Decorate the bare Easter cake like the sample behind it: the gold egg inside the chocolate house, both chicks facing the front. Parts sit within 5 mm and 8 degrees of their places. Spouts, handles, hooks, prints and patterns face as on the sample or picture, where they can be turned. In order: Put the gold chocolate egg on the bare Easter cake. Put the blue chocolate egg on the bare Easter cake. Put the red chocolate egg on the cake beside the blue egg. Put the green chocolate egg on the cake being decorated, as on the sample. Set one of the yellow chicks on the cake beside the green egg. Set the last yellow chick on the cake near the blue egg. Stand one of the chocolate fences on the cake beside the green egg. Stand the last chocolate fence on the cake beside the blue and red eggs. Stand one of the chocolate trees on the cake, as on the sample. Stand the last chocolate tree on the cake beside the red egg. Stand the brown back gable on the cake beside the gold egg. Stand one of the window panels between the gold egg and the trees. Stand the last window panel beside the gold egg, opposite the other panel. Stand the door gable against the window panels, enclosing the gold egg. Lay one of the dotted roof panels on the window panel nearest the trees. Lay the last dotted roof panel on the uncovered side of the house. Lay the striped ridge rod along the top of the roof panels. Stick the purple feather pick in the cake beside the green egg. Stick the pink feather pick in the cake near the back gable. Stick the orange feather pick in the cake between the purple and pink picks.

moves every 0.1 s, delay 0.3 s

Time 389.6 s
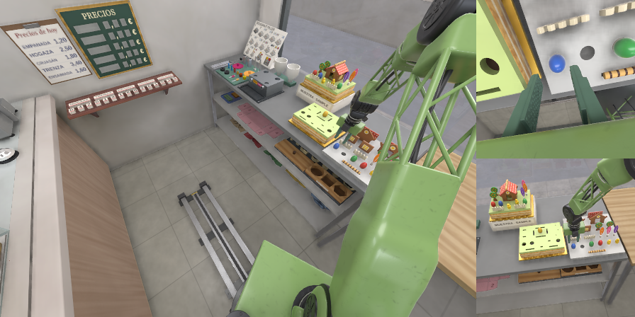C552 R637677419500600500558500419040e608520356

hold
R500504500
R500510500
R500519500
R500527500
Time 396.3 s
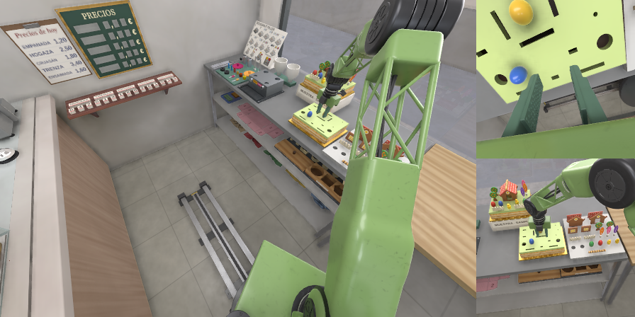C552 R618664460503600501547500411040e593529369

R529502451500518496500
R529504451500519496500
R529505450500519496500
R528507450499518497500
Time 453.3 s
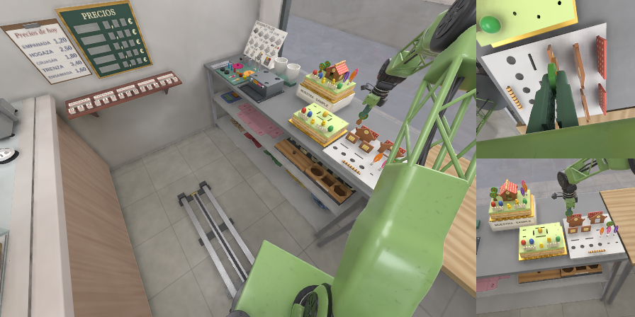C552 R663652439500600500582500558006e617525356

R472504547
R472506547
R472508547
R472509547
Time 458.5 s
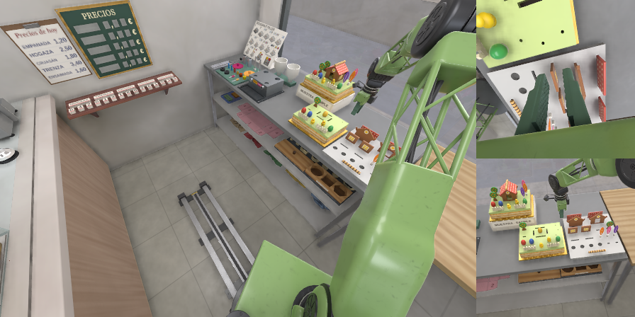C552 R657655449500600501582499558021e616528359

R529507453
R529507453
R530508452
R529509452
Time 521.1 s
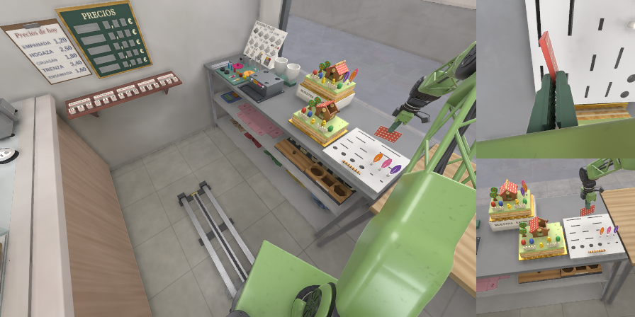C552 R698664424495600493439491422005e642538351

R474489518495483502500
R473491518495482502500
R474490518495482501500
R474490518495482501500
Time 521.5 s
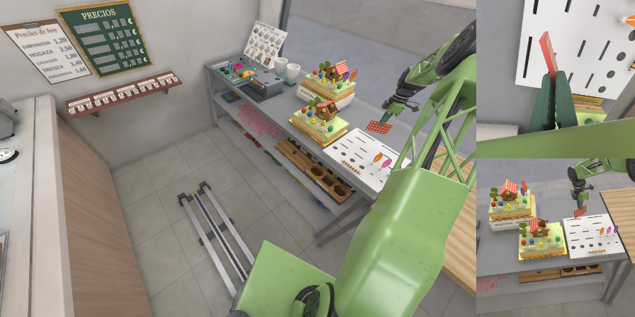C552 R687660431494599487459486410005e635539357

R474491519495482501500
R474492519495483501500
R474492519495483500500
R475493519495482499500
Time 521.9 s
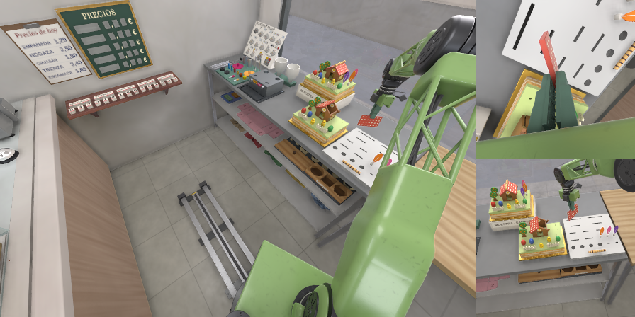C552 R675655440498597477488477403005e626541364

R474493519495482499500
R474493519495482499500
R475495520495483499500
R475495520496483498500
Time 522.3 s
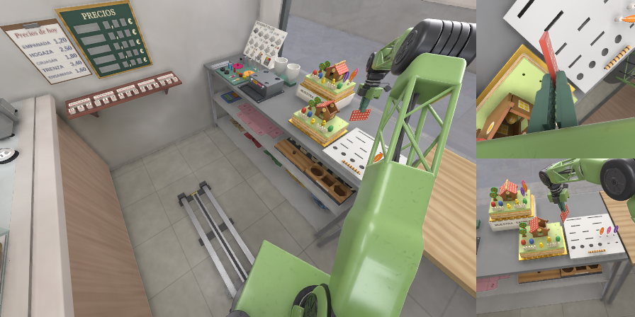C552 R663652448504595470514470406005e617544371

R475497520496483498500
R474498520496484498500
R474502521497488498500
R476504520498491498500
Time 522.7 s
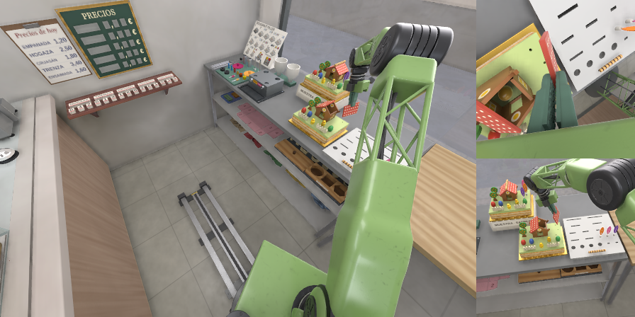C552 R652649457515593466537463415005e606548377

R482507514499495499500
R490510507
R497506502
hold
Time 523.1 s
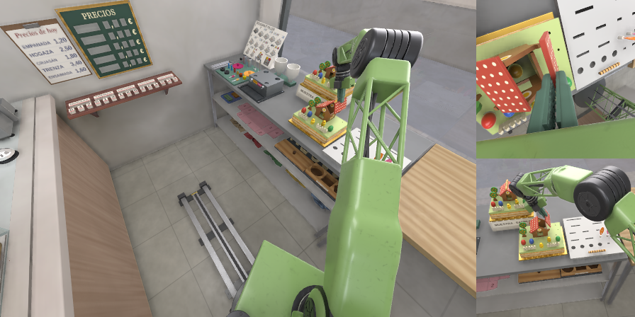C552 R641649465524591466551458425005e597552383

hold
hold
hold
R499503500
R499507501
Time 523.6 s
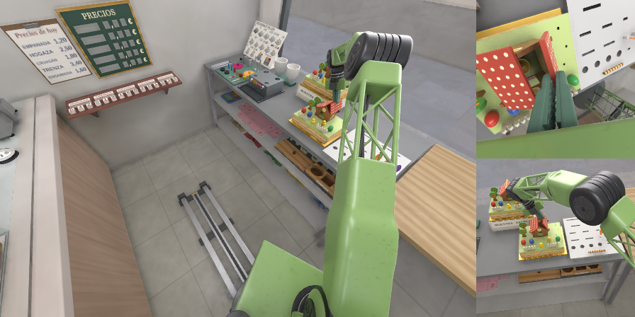C552 R639652467525591466552458426005e595554384

R499508500
R501506499500500500528
hold
hold
hold
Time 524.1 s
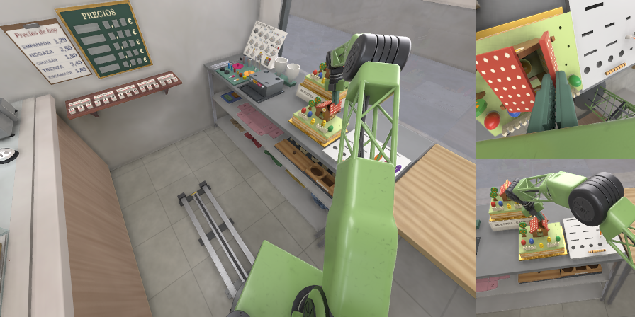C552 R638654467525591466552458426005e595555385

hold
hold
hold
hold
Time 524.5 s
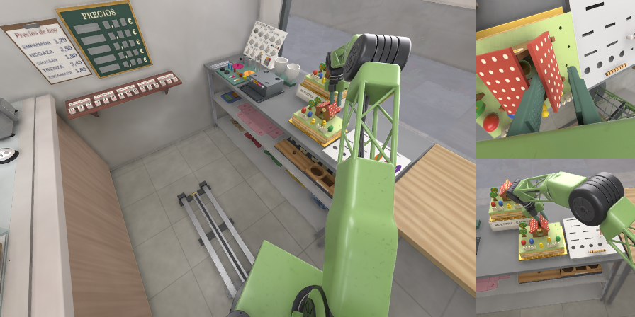C552 R639655467525591466552458426034e595555385

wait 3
R500500500501500501500
R499501500502500502500
R500501500504500503500
R499501501506500504500
R499500502508500506500
R499501502510500507500
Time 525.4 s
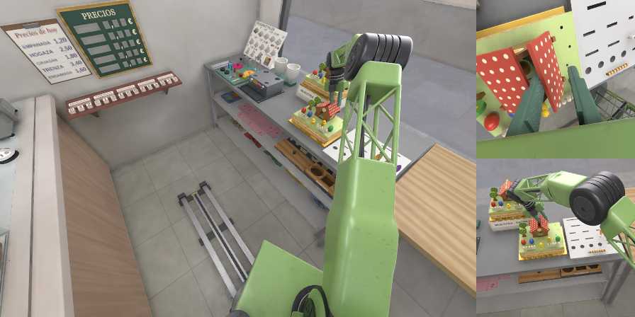C552 R639655467524591467553459426034e596555384

R499502502512500508500
R499501502512500509500
R499501503512500509500
R498502503511500508500
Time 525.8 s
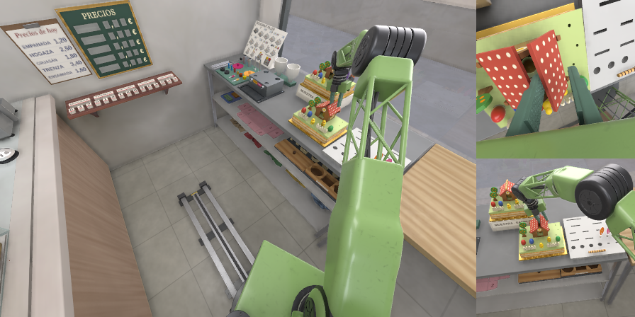C552 R638656468516596478556473422034e598549380

R498500501510500507500
R499501502508500506500
R499501502506500504500
R499501502503500502500
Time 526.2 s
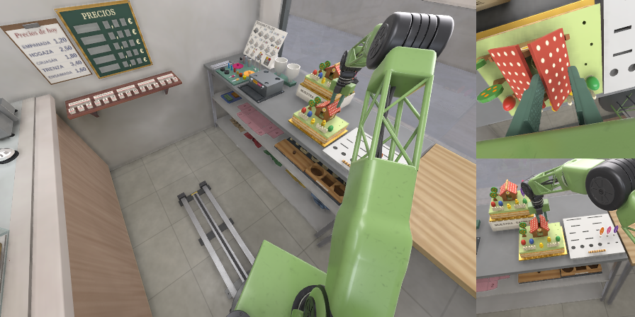C552 R637656469504600495558494419034e602541375

R499500501501500501500
R499500502
R498500502
R498500503
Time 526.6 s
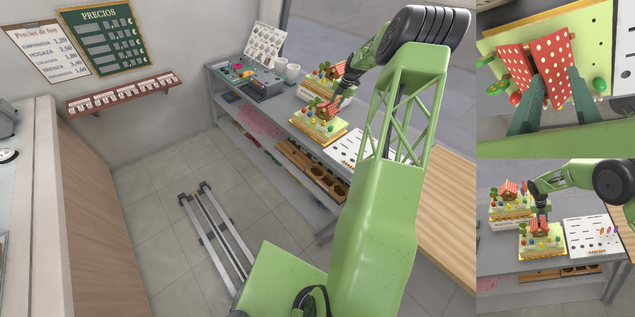C552 R637656470497600504558505419034e604538372

hold
hold
hold
R500498500
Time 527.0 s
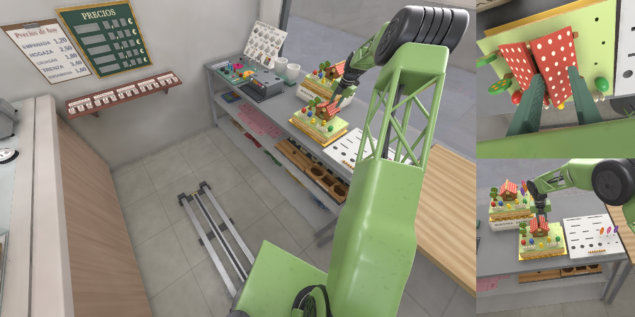C552 R636656471497600504558505419034e604539372

R500496499
R500493497
R501492493500499500488
R502494483500497500500
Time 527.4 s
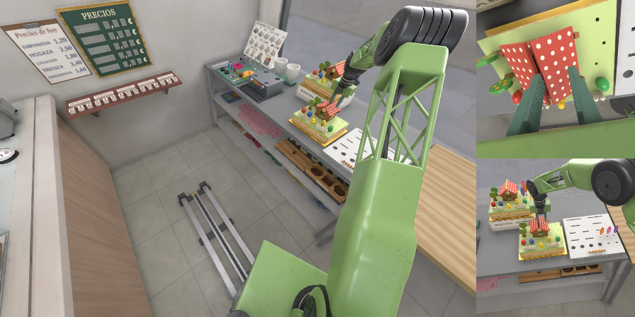C552 R636656471497600504558505419034e604539372

R503498473500494500500
R503501467500489500500
R503505466499485500500
R503506466499483500500
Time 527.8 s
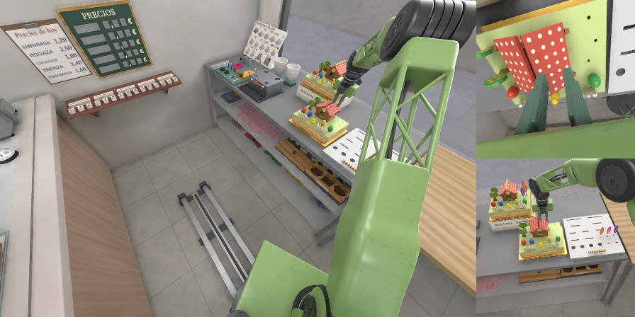C552 R637653466497600504561505421022e604535369

R503507466499481500500
R504507467500481499500
R504508467500481499500
R504508467499481500500
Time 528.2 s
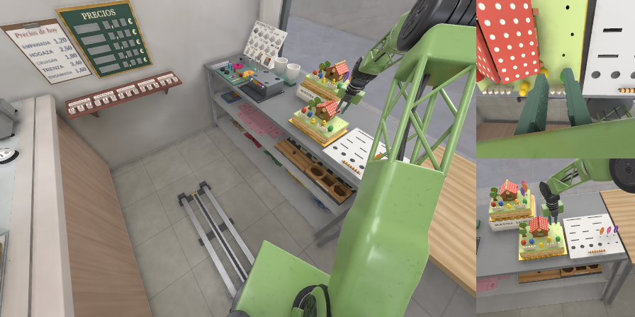C552 R638655453497600503575505434022e605526362

R503509467499481500500
R503510467499481499500
R503510467499481499500
R504509467499481499500
